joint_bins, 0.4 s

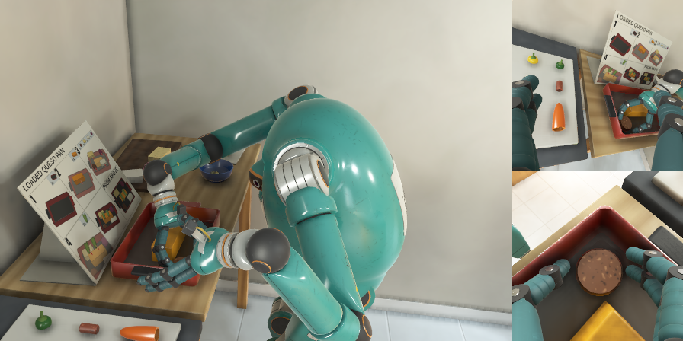R joints 83 10 -58 84 -91 76 -149, 320 219 36, -42 49 -77, 67 74 11, 65, tips 0 -41 146, 12 40 147, -12 41 147. L joints -10 38 84 129 -69 86 -87, 271 476 254, 86 -35 -37, -19 -89 41, 126, tips 0 75 145, 12 -74 147, -12 -74 147. Torso joints 432. Base. Camera 2 1232 824, 12 -89 -45, -99 -16 3

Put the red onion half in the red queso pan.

140 147 144 153 140 139 153 132 128 128 128 128 128 128 128 128 128 128 128 128 129 128 128 129 255 128 128 128 128 128 128 128 128 128 128 128 128 128
